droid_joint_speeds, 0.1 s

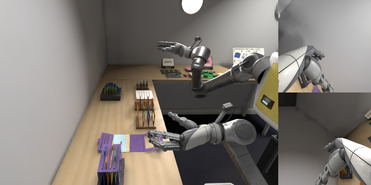R joints 19 40 -1 144 -21 -92 131, 538 -425 1320, 100 5 4, 5 -100 2, 104, tips 9 -10 133, 25 112 135, 7 113 135, -11 113 131. L joints 21 21 -37 131 -28 -72 142, 612 107 1167, 76 -65 -2, -64 -75 15, 104, tips 9 10 133, 25 -112 135, 7 -113 135, -11 -113 131. Torso joints 780. Base. Camera 713 521 1496, -4 -89 -46, -100 4 2

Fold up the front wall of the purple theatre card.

[0.08, 0.00, -0.09, 0.05, -0.06, -0.11, -0.03, 0.00, 0.000, 0.000, 0.000, 0.000, 0.000, 0.000, 0.000, 0.000, 0.000, 0.000, 0.000, 0.000, -0.05, 0.05, 0.04, 0.05, 0.03, 0.03, 0.01, 0.00, 0.000, 0.000, 0.000, 0.000, 0.000, 0.000, 0.000, 0.000, 0.000, 0.000, 0.000, 0.000, 0.000, 0.002, -0.009, 0.00]
